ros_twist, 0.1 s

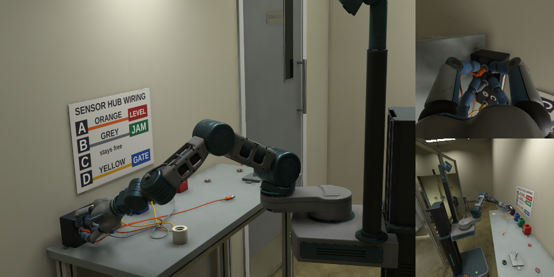R 786 242 69, 80 -29 -53, 12 -79 60, 33, tips 0 -26 157, 26 0 158, 0 26 157, -27 0 157. Base. Camera 36 1632 683, 24 -94 -22, -97 -24 -4

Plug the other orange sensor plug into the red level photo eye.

twist: {linear: {x: -0.068, y: 0.020, z: 0.084}, angular: {x: 0.01, y: 0.16, z: 0.01}}
gripper: {position: 0.033}
thumb: {thumb_x: 0.000, thumb_y: 0.000, thumb_z: 0.000}
index: {index_x: 0.000, index_y: 0.000, index_z: 0.000}
middle: {middle_x: 0.000, middle_y: 0.000, middle_z: 0.000}
ring: {ring_x: 0.000, ring_y: 0.000, ring_z: 0.000}
cmd_vel: {linear: {x: 0.000, y: 0.000}, angular: {z: 0.00}}
